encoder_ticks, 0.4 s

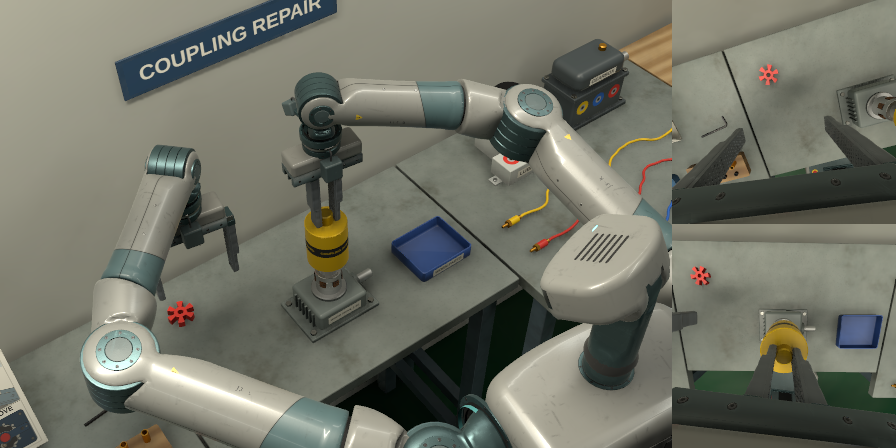R joints 104 -3 -84 66 -80 101 -109, 629 117 256, 0 0 -100, 0 -100 0, 25. L joints 103 49 -93 87 98 -97 38, 655 360 200, 0 0 -100, -1 -100 0, 126. Torso joints 681. Base. Camera -372 579 1394, 62 -30 -72, -46 -89 -3
3228,2015,1095,2798,1140,3192,803,25,3222,2604,991,3039,3166,940,2483,126,681,0,0,2048

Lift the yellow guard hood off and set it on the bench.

3230,2086,1093,2766,1129,3212,700,0,3204,2604,1019,3039,3155,925,2007,56,680,0,0,2048
